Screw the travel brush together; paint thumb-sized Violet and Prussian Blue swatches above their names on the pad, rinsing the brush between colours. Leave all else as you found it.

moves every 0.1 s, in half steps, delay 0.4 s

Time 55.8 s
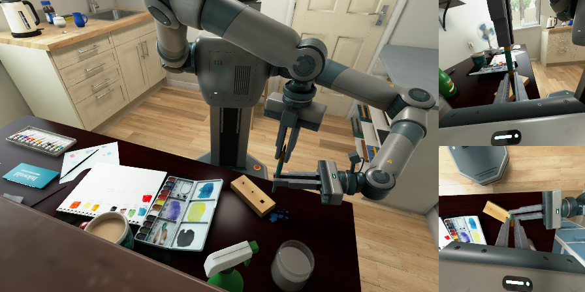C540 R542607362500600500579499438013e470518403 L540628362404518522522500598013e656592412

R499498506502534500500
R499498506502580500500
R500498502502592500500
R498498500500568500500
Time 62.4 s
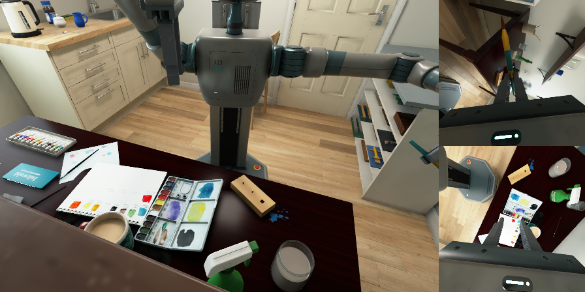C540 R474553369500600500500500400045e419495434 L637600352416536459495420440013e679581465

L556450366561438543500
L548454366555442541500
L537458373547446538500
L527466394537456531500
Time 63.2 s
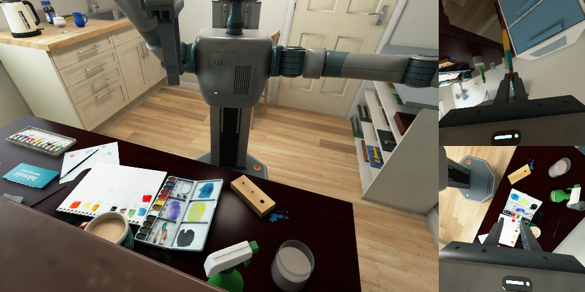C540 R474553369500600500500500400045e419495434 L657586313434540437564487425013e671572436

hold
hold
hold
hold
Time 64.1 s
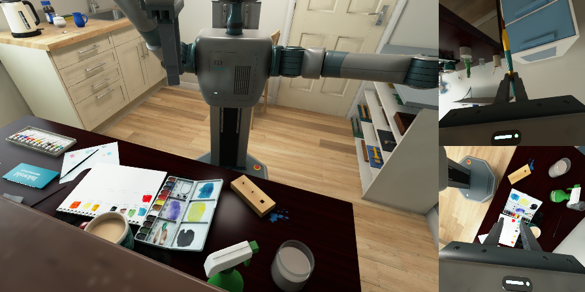C540 R474553369500600500500500400045e419495434 L660583305438540433574500432013e666569427

R488496509498502498500 B469463442
R494496508 B464457433
B461455429
B462455428
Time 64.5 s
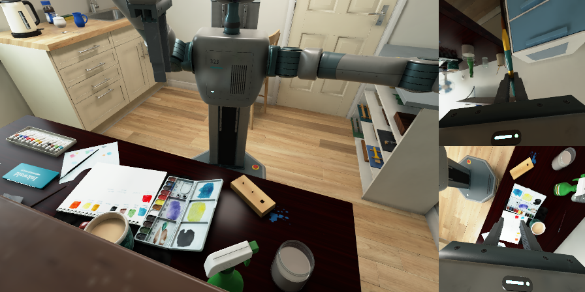C540 R463553375500600501494501400045e412495441 L644584300434540437569501428013e659569424

B464458432
B469463440
B475470452
B483479466
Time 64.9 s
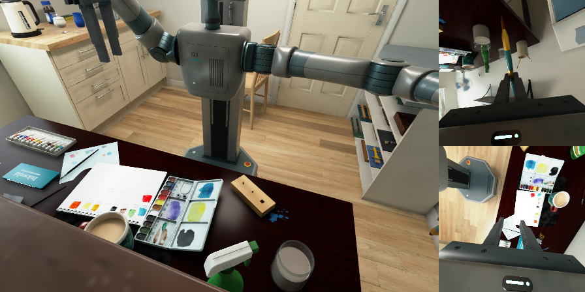C540 R422553406501600500474500403045e388495478 L585583297423540451554500416013e627569415

L504502499 B492490483
hold
R505500496
hold
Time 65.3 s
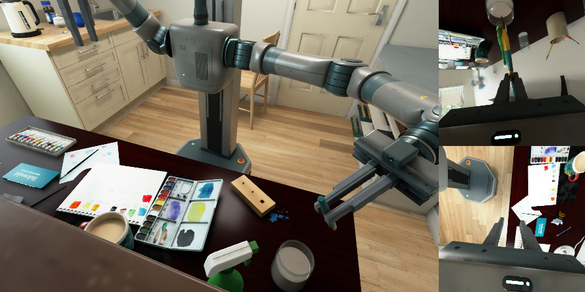C540 R394553437501600499459500409045e372495515 L538582303416541463540500408013e595569411

hold
hold
hold
hold
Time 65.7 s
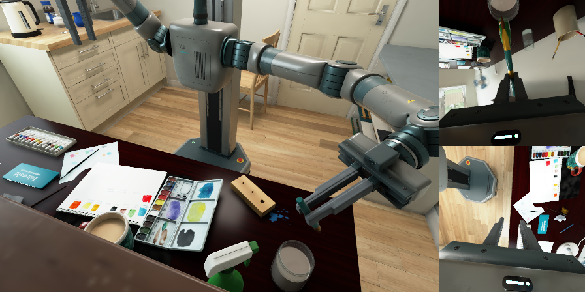C540 R393553438500600500457500410045e370495521 L534584302415540465538500408013e590569410

hold
hold
hold
hold
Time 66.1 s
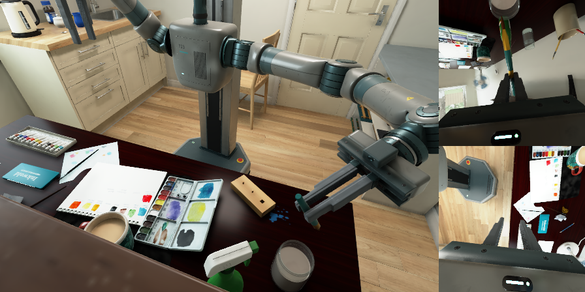C540 R392553440500600500457500410045e369495522 L533583303416540465538500408013e590569411

hold
hold
R499506503e502508493 L499504503e494508496
R499520503e502524493 L499518503e494522496
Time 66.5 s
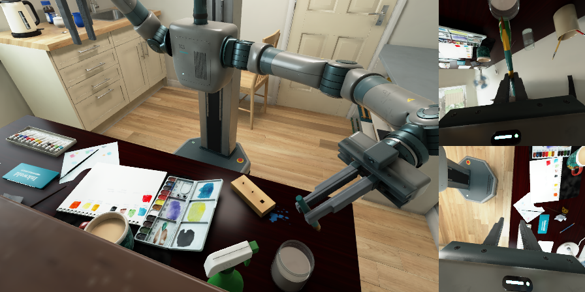C540 R392553439500600500457500410045e370495521 L533583303415540465538500408013e590569411

R499538504e502542493 L499536504e494540496
R499548503e502554493 L499546504e494552496
R499546503e502552493 L499544503e494550496
R499532503e502536493 L499530503e494536496
hold
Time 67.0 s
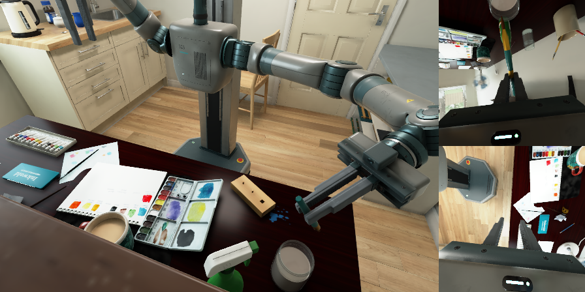C540 R392554439500600500457500410045e370496521 L533584303416540465538500408013e590570411

hold
hold
hold
hold
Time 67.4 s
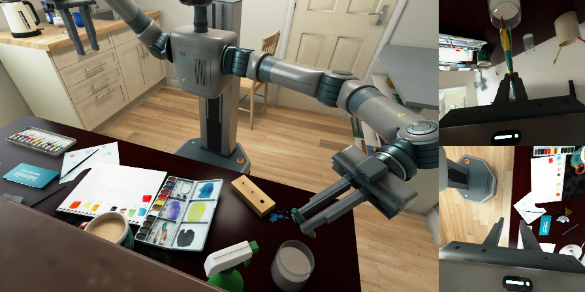C540 R392562439500600500457500410045e370504521 L533592302415540465538500408013e590578411

L494494502498500505500
L489492498495502510500
L480488492490504521500
L472488489488504530500
L474498488486504533500
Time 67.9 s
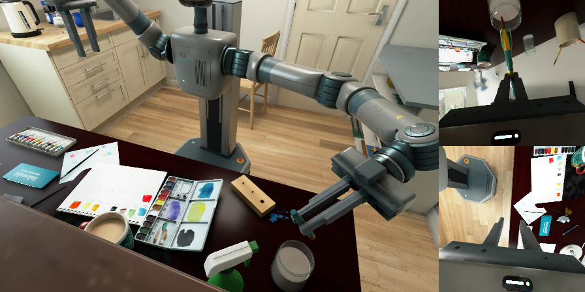C540 R392562439500600500457500410045e370504521 L533593303415540465538500408013e590578411

L481512490488504530500
L499536496493502522500
L512558504496500512500
L521574511
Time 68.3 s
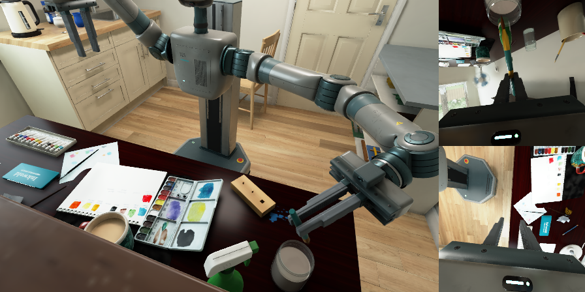C540 R392562439500600500457500410045e370504521 L531591301412531465537500407013e589581410

L524580514
L519570512
L516556509
L509534507
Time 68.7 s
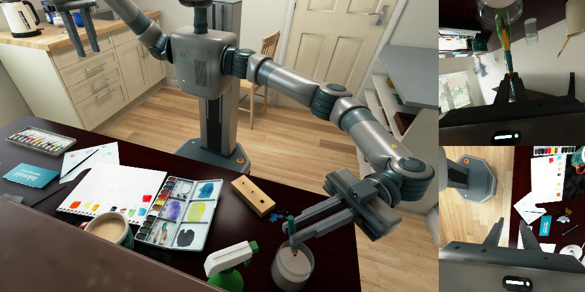C540 R392562439500600500457500410045e370504521 L529596300408517465535500406013e588588409

L502510506
L494476502
L485448499
L477422496
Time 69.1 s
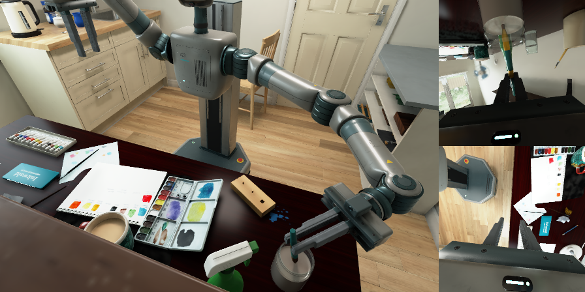C540 R392562439500600500457500410045e369504521 L533609301408516465536500407013e590594410

L470408494
L463404498500502500500
L457410509
L438432533499506498500
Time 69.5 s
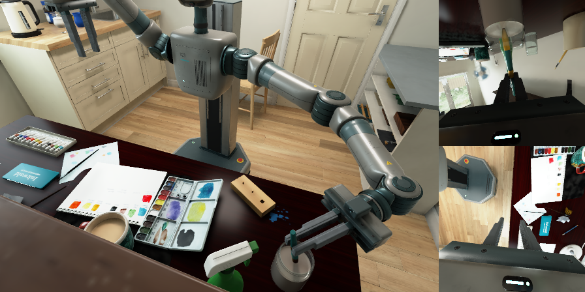C540 R392562439500600500457500410045e369504521 L533608301408516465536500407013e590594410

L419458559499510496500
L401482585498514494500e538488529
L391498599500516494500
L386506608500518494500
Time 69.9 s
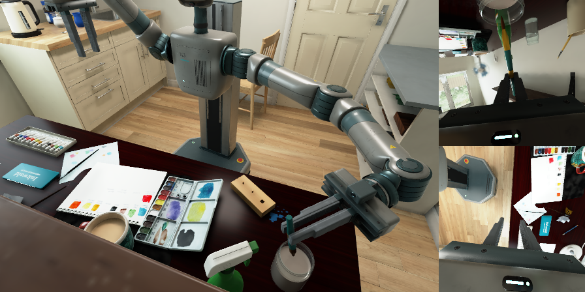C540 R392562439500600500457500410045e370504521 L527594300408516466535500406013e588588409

L383510611500518494500
L383512611499520492500
L383514611499520492500
L383516611501522491500
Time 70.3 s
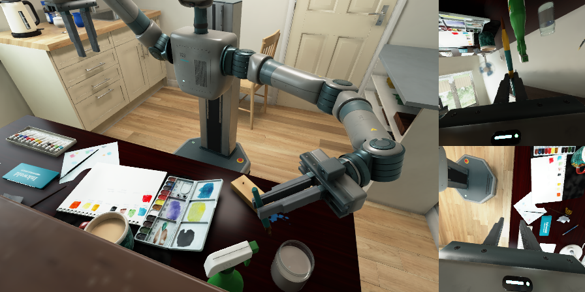C540 R392562439500600500457500410045e370505521 L513589311406519471529499404013e595585413

L384518613501522491500
L384520613501524491500
L385522612498526490500e470486477
L385526612498528490500
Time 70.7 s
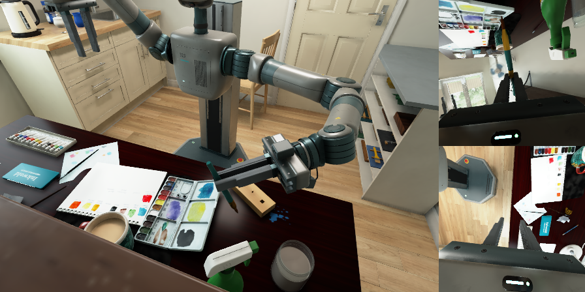C540 R392562439500600500457500410045e370505521 L494591328405523481519497402013e598585416

L387532609500530489500
L389540611500534489500
L394548607500536487500
L405556601500540487500
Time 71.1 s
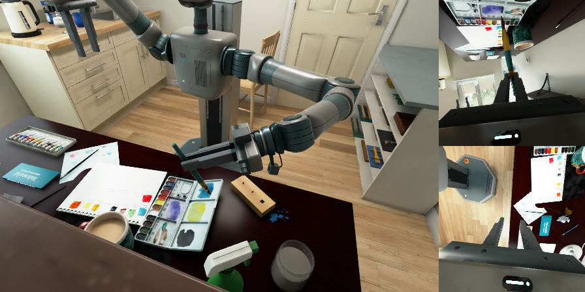C540 R392562439500600500457500410045e370505521 L475595346404528493507497400013e596585414

L418562590500542487500
L438564574500542489500
L456558554500538489500
L475544537501528491500
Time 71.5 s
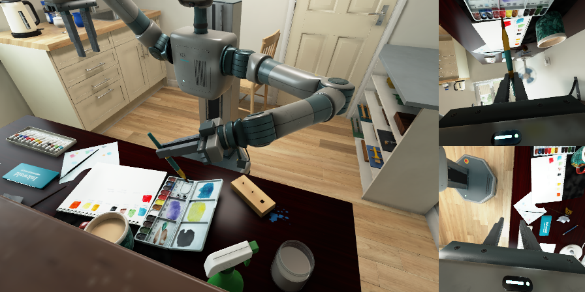C540 R392562439500600500457500410045e370504521 L456601364406534510488497401013e588583408

L487528522500520494500
hold
L498504507
L499500503
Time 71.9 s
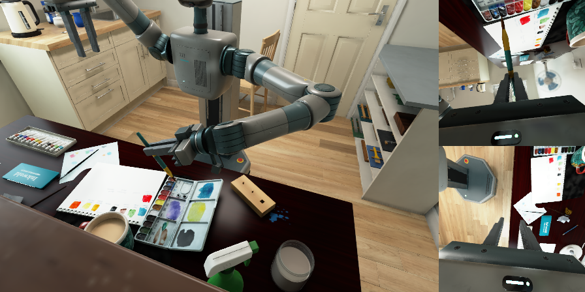C540 R392562439500600500457500410045e370504521 L445612376414540531466499406013e575585401

hold
hold
hold
L491506503
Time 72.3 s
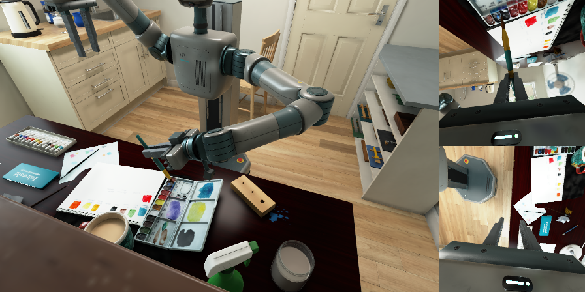C540 R392562439500600500457500410045e370504521 L443616379418542539457500410013e570586399

L482516502
L472526504
L466532506
L469530509
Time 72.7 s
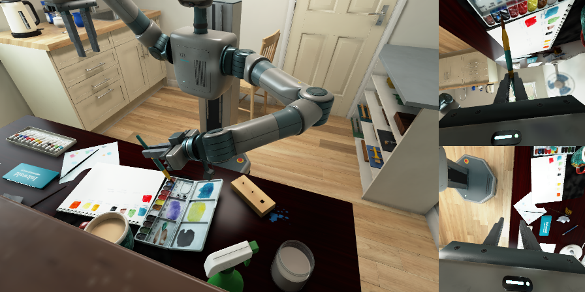C540 R392562439500600500457500410045e370504521 L443616379418542539457500410013e570586399

L474524510
L485514505
L491506503
L489502506
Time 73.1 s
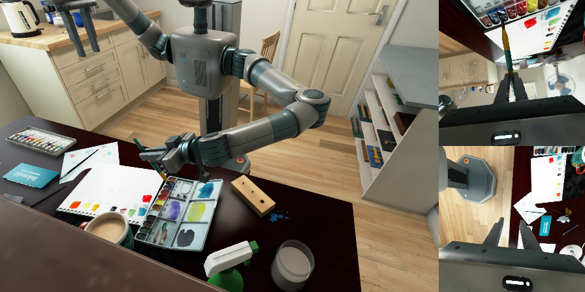C540 R392562439500600500457500410045e370504521 L439620379418542539457500410013e567588398

L488500509
L495498510
L507498508
L517498500
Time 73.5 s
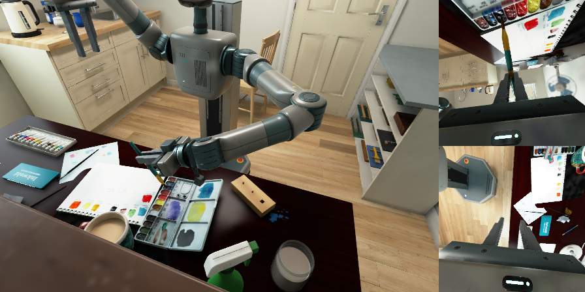C540 R392562439500600500457500410045e370504521 L436623380418542539457500409013e565589397

L518498496
L505498492
L492498495
L482498502
